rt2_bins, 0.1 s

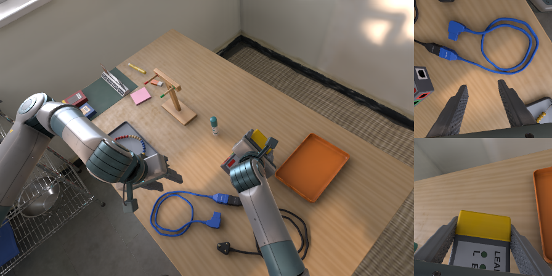R 844 -67 847, 71 27 -64, -10 -87 -48, 82. L 550 62 917, 28 -4 -96, -75 61 -24, 54. Camera 451 -275 1588, 35 42 -84, 60 -79 -14

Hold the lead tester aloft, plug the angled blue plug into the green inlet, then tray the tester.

0 121 120 130 142 126 127 111 125 112 120 137 124 117 147
